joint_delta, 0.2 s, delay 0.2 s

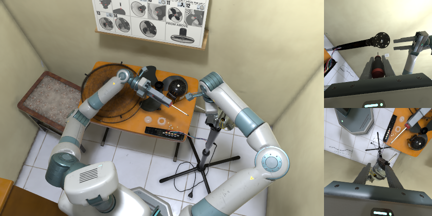R joints 120 29 -103 98 -68 91 -55, 594 -141 1073, 3 -7 -100, 86 51 -1, 55. L joints 39 32 -26 97 -63 70 -150, 597 68 973, -5 -99 -12, -4 -12 99, 30. Torso joints 626. Base. Camera 37 -262 2259, 36 24 -90, 50 -87 -3

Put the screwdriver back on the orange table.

R483456566656458502161471 L488570421716431452762490 B500500500
